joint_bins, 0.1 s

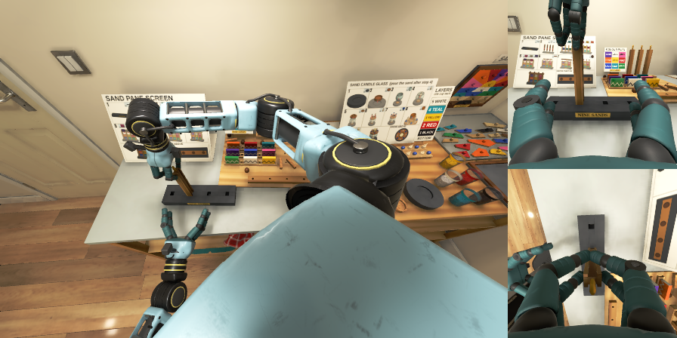R joints 67 33 -69 95 -112 91 -73, 513 -105 192, 11 9 -99, 64 -77 0, 0, tips 19 -8 127, 19 3 125, -19 18 130, -19 -18 130. L joints 8 31 -66 96 49 27 63, 398 -53 109, 65 -75 9, -76 -65 0, 112, tips 19 66 131, 19 -66 131, -19 -66 131, -19 66 131. Torso joints 771. Base. Head -49 55. Camera 100 -54 660, 38 -43 -82, -75 -66 0

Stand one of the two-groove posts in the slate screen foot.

128 128 128 128 128 128 128 30 128 118 130 128 141 133 128 142 133 128 114 133 128 128 128 128 128 128 128 255 128 128 128 128 128 128 128 128 128 128 128 128 128 128 128 128 128 128
